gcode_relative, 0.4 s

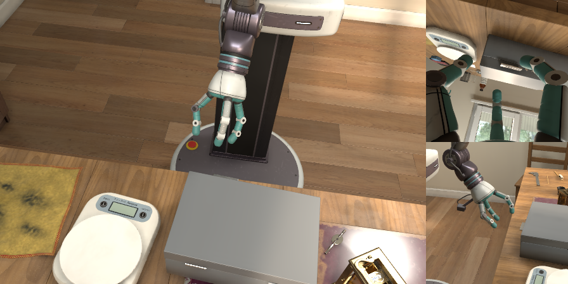R 422 -64 121, 63 -11 -77, 32 94 12, 68, tips 0 -42 123, 35 20 123, -35 20 123. Camera 949 -30 703, -66 -5 -75, -13 99 5

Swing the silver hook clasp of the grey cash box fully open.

G91 G1 X8.7 Y42.3 Z-20.5 A8.9 B-12.8 C-3.3 S75.6
